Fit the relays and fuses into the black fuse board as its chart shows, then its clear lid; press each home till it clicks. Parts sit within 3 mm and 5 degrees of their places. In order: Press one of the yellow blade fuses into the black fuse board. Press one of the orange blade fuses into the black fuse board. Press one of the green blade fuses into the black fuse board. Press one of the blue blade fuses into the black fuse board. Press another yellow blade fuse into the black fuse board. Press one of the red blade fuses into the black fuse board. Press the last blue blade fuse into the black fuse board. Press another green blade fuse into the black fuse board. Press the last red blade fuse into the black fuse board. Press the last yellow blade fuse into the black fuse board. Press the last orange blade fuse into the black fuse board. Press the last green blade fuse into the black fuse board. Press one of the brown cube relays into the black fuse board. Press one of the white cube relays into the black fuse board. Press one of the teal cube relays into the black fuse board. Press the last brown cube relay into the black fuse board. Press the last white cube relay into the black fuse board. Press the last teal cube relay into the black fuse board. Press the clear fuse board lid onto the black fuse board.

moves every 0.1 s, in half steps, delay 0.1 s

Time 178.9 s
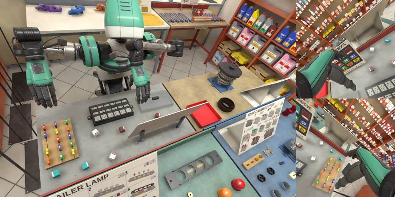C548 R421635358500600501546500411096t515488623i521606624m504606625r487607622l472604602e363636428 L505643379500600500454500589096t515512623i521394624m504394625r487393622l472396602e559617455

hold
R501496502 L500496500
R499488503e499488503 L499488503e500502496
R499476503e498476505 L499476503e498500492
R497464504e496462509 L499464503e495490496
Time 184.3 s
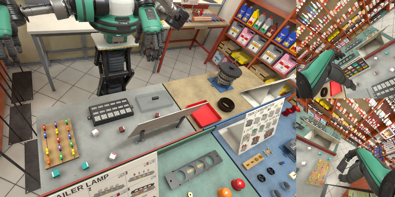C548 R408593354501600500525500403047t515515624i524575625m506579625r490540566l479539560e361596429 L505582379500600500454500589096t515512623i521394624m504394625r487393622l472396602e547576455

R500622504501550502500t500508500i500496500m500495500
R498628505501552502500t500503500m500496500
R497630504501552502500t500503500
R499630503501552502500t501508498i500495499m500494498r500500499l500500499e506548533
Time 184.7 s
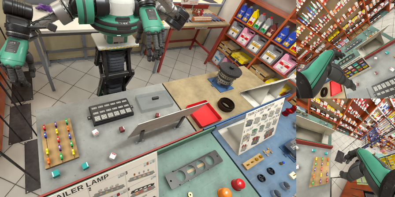C548 R408618355501600500490500400032t515523624i524569625m506570625r490540566l479539560e366617432 L506582380500600500454500589096t515512623i521394624m504394625r487393622l472396602e547576455

R501630502499552503500t500502500i500499500m500499500r500500499l499500500
R503628501499552503500i500501500r501500500l500500501
R503630501501552502500r500500501l500500501
R501628502501552502500
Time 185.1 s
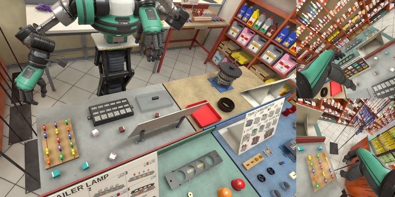C548 R408648355500600501450501413028t515525624i524569625m506568625r491540566l479539560e369629439 L506582379500600500454500589096t515512623i521394624m504394625r487393622l472396602e547576455

R499628503500552500500
R499628503498552501500e540544503
R501628502498550501500
R501624502498544501500
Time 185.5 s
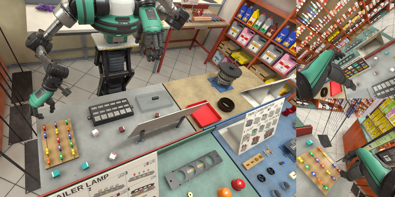C548 R408672355500600500425500434029t515525624i524569625m506568625r490540567l478539560e375636440 L505582379500600500454500589096t515512623i521394624m504394625r487393622l472396602e547576455

R501620502500538500500
R499606503501526502500
R501586502500514500500
R498562501
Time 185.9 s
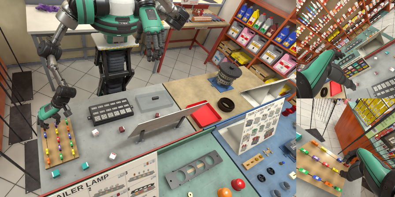C548 R408697355500600501411500454029t515525624i524569625m506568625r490540567l478539560e387646440 L506582379500600500454500589096t515512623i521394624m504394625r487393622l472396602e547576455

R498540501
R500518500
hold
R500498500
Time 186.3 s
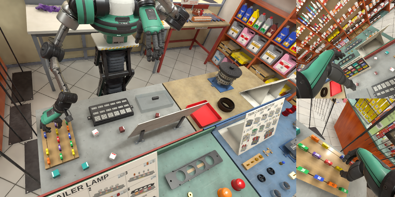C548 R408703355500600501411501455029t515525624i524569625m506568625r490540567l478539560e388647441 L505582379500600500454500589096t515512623i521394624m504394625r487393622l472396602e547576455

hold
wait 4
R503512501t500504500i500497500m500496500
R504524500500502500500t500506500i500495500m500495500
R505532502m500495500
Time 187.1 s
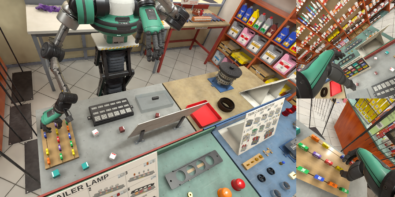C548 R409704355500600501411501455025t515527624i524567625m506566625r490540567l478539560e388647441 L505582379500600500454500589096t515512623i521394624m504394625r487393622l472396602e547576455

R503532501t500505500i500495500m500495500
R501526502t500504500i500495500m500495500
R500516500t500504500i500495500m500495500
Rt500504500i500495500m500495500
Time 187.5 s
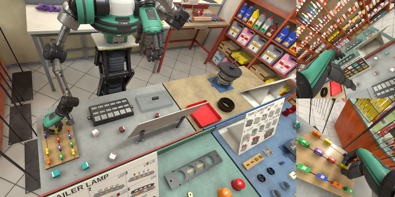C548 R409710355500600501411501455012t515533624i524561625m506560626r490540567l478539560e391648441 L506582379500600500454500589096t515512623i521394624m504394625r487393622l472396602e547576455

Rt500505500i500495500m500495500
Rt499500500i500495500m500494500
Ri500495500m500499499
Rt500507498i499498499m500498498r500500499l501500499
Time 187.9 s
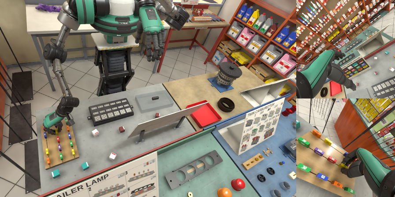C548 R409711355500600500410500455007t515534625i524556626m506555626r490540567l478539560e391648441 L506582379500600500454500589096t515512623i521394624m504394625r487393622l472396602e547576455

Rt501515496i499498499m500497498r500500497l501500498
R500496500t502520494i499496498m500493497l501500497
R500488500t502518494i499493497m499492496r500500497
R500460500i498491497m499490496r500500497l501500497
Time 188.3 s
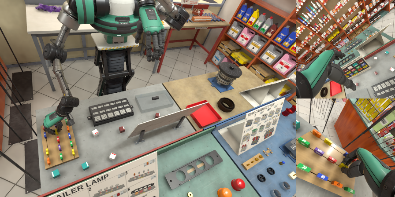C548 R409710355500600500411501455004t515537625i524556626m507556626r490540564l479539558e391648441 L506582379500600500454500589096t515512623i521394624m504394625r487393622l472396602e547576455

R503434505500496500500r500500497
R522418524500470500500r500500497l500500498
R548422551500438500500r500500497l500500498
R571450578500414500500
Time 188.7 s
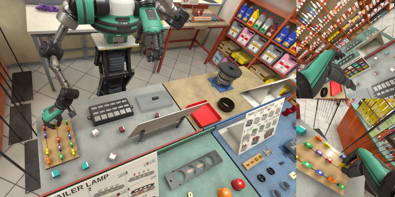C548 R412697358500600500417500444004t515537625i523556626m506555626r490540560l479539555e386646443 L506582379500600500454500589096t515512623i521394624m504394625r487393622l472396602e547576455

R584480593500400500500m499491496r500501497l500501498e413450549
R589498600502394499500e418436537
R591502599502394499500e427428521
R591502599502394499500r499501499l500501499
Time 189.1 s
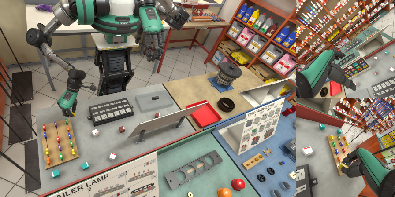C548 R429692377499600500473500404004t515537625i523556626m506555626r490541557l479540552e369637452 L505582380500600500454500589096t515512623i521394624m504394625r487393622l472396602e547576455

R589504598502398499500
R577514586504418498500
R562524569503442496500r500502499l500501499
R539534543501468497500
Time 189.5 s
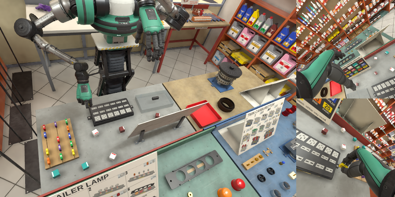C548 R446694396499600500536501407004t515537625i523556626m506555626r490541557l478541552e361625452 L506582379500600500454500589096t515512623i521394624m504394625r487393622l472396602e547576455

R517536518
R505526504
hold
hold
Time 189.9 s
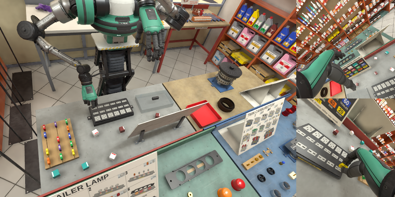C548 R449700399500600500545500410004t515537625i523556626m506555626r490543556l478542551e362628453 L506582379500600500454500589096t515512623i521394624m504394625r487393622l472396602e547576455

hold
R497500504493500495500
R497504506487498493500
R497510506488498495500
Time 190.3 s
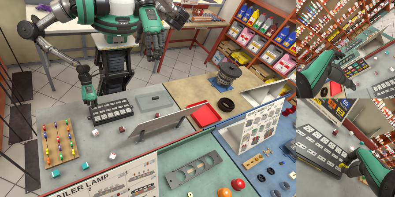C548 R449700400502600497545497411004t515537625i523556626m506555626r490543556l478542551e362628454 L506582379500600500454500589096t515512623i521394624m504394625r487393622l472396602e547576455

R498516501
R500518500
R500518500 L500500500
hold
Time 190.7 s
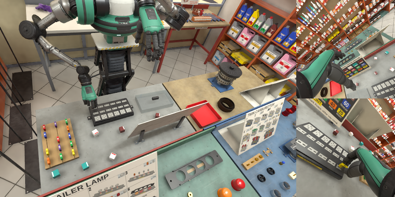C548 R449703400503600493545492411004t515537625i523556626m506555626r490543556l478542551e362629458 L505582379500600500454500589096t515512623i521394624m504394625r487393622l472396602e547576455

hold
hold
R500506500
R500508500
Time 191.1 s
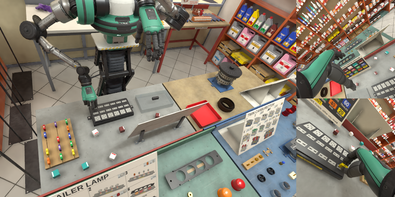C548 R449704400503600493545492411004t515537625i523556626m506555626r490543556l478542551e362630458 L505582380500600500454500589096t515512623i521394624m504394625r487393622l472396602e547576455

hold
hold
Rt502520492i498490495m500490494
R498508501t503531485i497484492m499485491r500500501l501500501
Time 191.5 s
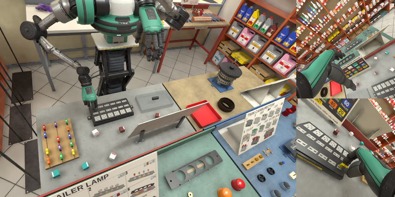C548 R449704400503600493545492411004t515537625i523556626m506555626r490543556l478542551e362630458 L505582380500600500454500589096t515512623i521394624m504394625r487393622l472396602e547576455

R498514501t504536482i496482492m499483490
R500520500
R498522501i498482492r500500499l500500499
R497524499t507535482i503481491
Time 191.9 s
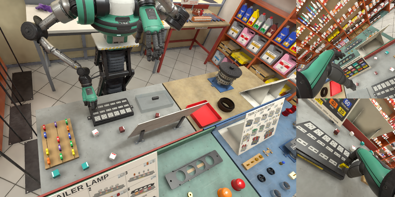C548 R449706400504600493545492411003t513537624i516555625m504555625r490543557l478542552e363631459 L505582380500600500454500589096t515512623i521394624m504394625r487393622l472396602e547576455

R497522499
hold
Ri502483492
hold
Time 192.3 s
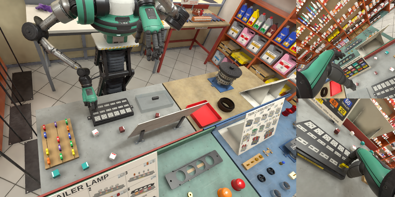C548 R449707400504600493545492411002t514537624i519555625m504555625r490543556l478542551e363632459 L505582380500600500454500589096t515512623i521394624m504394625r487393622l472396602e547576455

Rt504528488i500486494m501486493
R498508501t500510497i496495498m501495498
R498502501t499500500i495501500m499500500e497496495
R500500500t499499500i496501500m499501500e497494495
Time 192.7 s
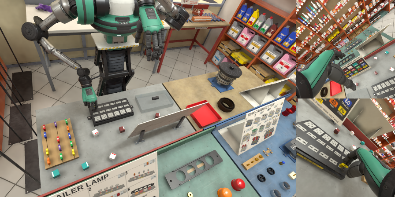C548 R449707400503600493545492411004t514536624i522556625m505555625r490543556l478542551e363632459 L505582380500600500454500589096t515512623i521394624m504394625r487393622l472396602e547576455

R499496498t499498500i498501500m499501500
R499488498508502502500i499502500m500502500
R498478496514502506500t500495500i499506500m500506500r500499502l500499501
R493460488512506505500t501490500i501511500m501511500r500497503
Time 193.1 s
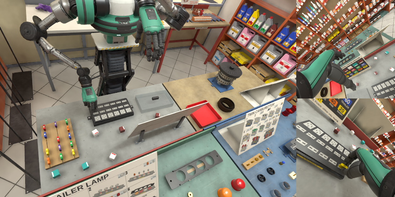C548 R449705400502600497544496411009t514534625i519558625m504558626r490543556l478542551e363630457 L505582380500600500454500589096t515512623i521394624m504394625r487393622l472396602e547576455

R484450474506518503500i503509500m502510500r500498506l501498505
R469462455501548502500t501495500i503506500r500499504l501499503
R456480439500576500500i503502500r500500503l501499506e531552520
R450494432500590500500r500500502e552572520
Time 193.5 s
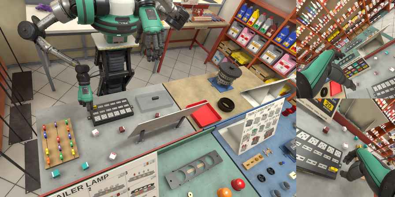C548 R444697393500600501523501403029t515525625i522568625m506568626r490540561l479540555e362629454 L505582379500600500454500589096t515512623i521394624m504394625r487393622l472396602e547576455

R449498430498594501500r500500502l500499504e566576508
R452500431499594503500i501500500r500500502e577572495
R452502431499594503500r500500502
R452500431499594503500r500500502
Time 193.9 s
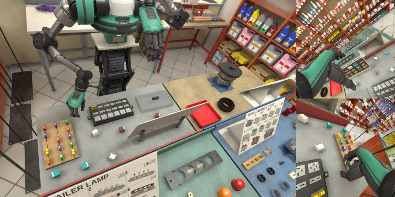C548 R434697379501600501458501409029t515524625i524569625m506569626r490540564l478539559e374643456 L505582380500600500454500589096t515512623i521394624m504394625r487393622l472396602e547576455

R452502431499592503500
R455510438499576503500
R462520446499554503500
R475528466498530501500
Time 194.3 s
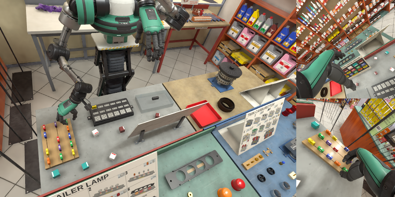C548 R424698365500600501415501447029t515524625i524569625m506569626r490540566l478539560e392652448 L506582379500600500454500589096t515512623i521394624m504394625r487393622l472396602e547576455

R488528486e510500488
R496518497
hold
hold
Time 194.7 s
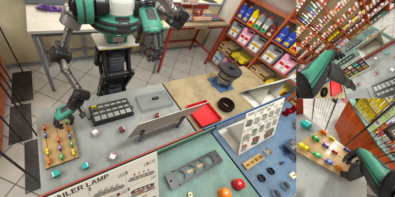C548 R421703362500600500411500455029t515524625i524569625m506569626r490540566l478539560e396652445 L505582379500600500454500589096t515512623i521394624m504394625r487393622l472396602e547576455

hold
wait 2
R500512500t500507500i500495500m501495500
R502524499
R502532499500502500500t500506500i500495500m500494500
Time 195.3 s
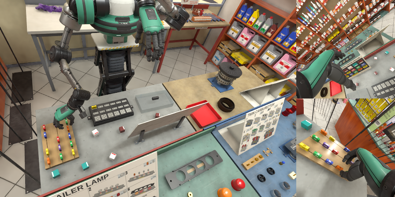C548 R421704362500600500411500455027t515526625i524567625m506568626r490540566l478539560e396652445 L505582379500600500454500589096t515512623i521394624m504394625r487393622l472396602e547576455

R501530497t500506500i500495500m500494500
R499524498t500506500i500495500m500494500
R500514500t500506500i500494500m500494500
Rt500506500i500494500m500494500
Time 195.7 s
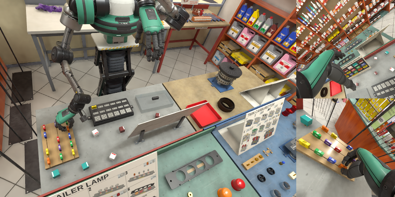C548 R422710361500600500410500455011t515534625i524560626m506560626r490540566l478539560e398653445 L505582379500600500454500589096t515512623i521394624m504394625r487393622l472396602e547576455

Rt500501500i500494500m500499500
R498502501t500504499i500498500m500498499
Rt501511496i499497498m499496497r500500499l500500499
Rt502517494i498495497m499493497r500500497l501500497
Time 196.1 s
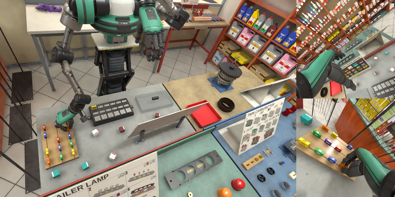C548 R422710362500600500410500455006t515535626i524556626m507557626r490540566l478539560e398653445 L505582380500600500454500589096t515512623i521394624m504394625r487393622l472396602e547576455

R500500500t502520493i498493497m499492496
R500496500t502518493i498492497r500500497l501501497
R500488500r500500497l501501497
R499460498t502517494r500500497
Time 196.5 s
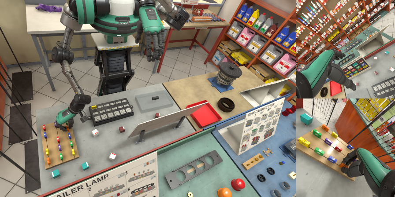C548 R422710362500600500410500455004t515537625i524556625m506556625r490540562l479539556e398653445 L506582379500600500454500589096t515512623i521394624m504394625r487393622l472396602e547576455

R504434503500494500500r500500497l500500498
R522420524500468500500
R543424552503438501500r500501498l500500498e432480530
R564450577503414501500e415470541
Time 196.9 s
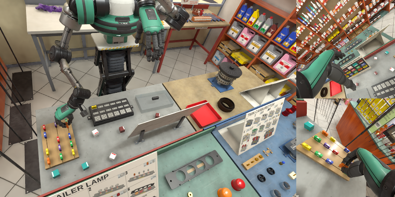C548 R423699363500600500415500448004t515537625i523556625m506556625r490540559l479540554e394652446 L505582379500600500454500589096t515512623i521394624m504394625r487393622l472396602e547576455

R576480591500402500500e412462543
R582498599502396499500r499501498l500501499e415452536
R584502598502394499500e423444521
R586502597502394499500e432438505
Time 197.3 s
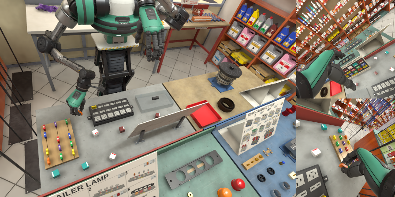C548 R438692380499600500464499407004t515537625i523556625m506556625r490541557l479540552e377645454 L505582380500600500454500589096t515512623i521394624m504394625r487393622l472396602e547576455

R583506596503398496500t501517494r500502499l500501499e447442490
R570516585503418496500e469462489
R555530568501442497500e490488494
R533538541502470499500
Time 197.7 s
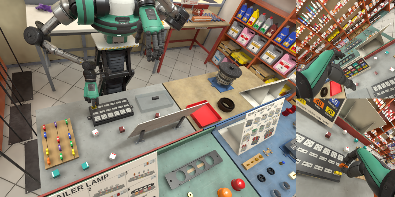C548 R454694399499600500532500405004t515537625i523556625m506556625r490543556l478541551e367635454 L505582379500600500454500589096t515512623i521394624m504394625r487393622l472396602e547576455

R514538518502488499500
R504524503
hold
R500502500
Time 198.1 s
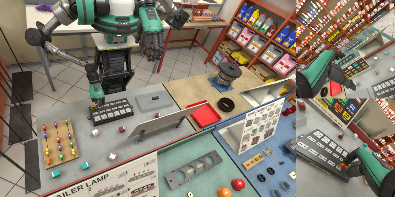C548 R458700405499600500545501411004t515537625i523556625m506556625r490543556l478542551e368636454 L505582380500600500454500589096t515512623i521394624m504394625r487393622l472396602e547576455

hold
R500500500499500498500
R498500501494502497500
R496500502488504495500
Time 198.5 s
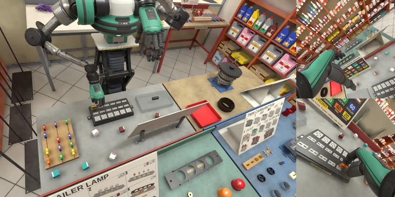C548 R458701404500600500545500411004t515537625i523556625m506556625r490543556l478542551e368636454 L505582379500600500454500589096t515512623i521394624m504394625r487393622l472396602e547576455

R497504504489504497500
R499510503
R501516502
R500516500
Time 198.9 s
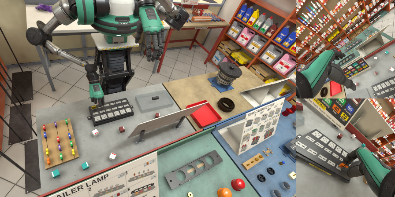C548 R458702405502600494543494410004t515537625i523556625m506556625r490543556l478542551e367637458 L505582380500600500454500589096t515512623i521394624m504394625r487393622l472396602e547576455

hold
hold
R500502500
hold
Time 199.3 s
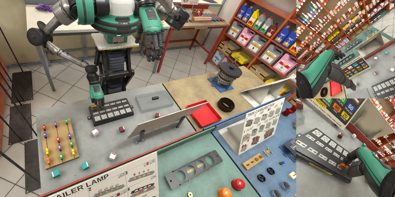C548 R458704405502600494543494410004t514537625i523556625m506556625r490543556l478542551e368637458 L505582379500600500454500589096t515512623i521394624m504394625r487393622l472396602e547576455

hold
R500504500
R500506500
hold
